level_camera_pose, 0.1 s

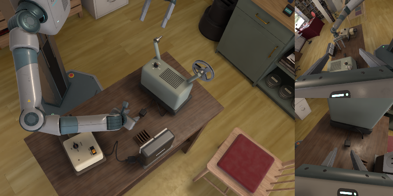R 14 1320 625, 34 78 52, 81 3 -58, 56. L 94 962 970, -33 60 -73, -72 33 61, 128. Camera 1429, 6 87 49, 100 -7 0
R504830406534578552581503442056 L523740492467560427428533561128

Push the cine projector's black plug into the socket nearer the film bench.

R512835411535576555584500446056
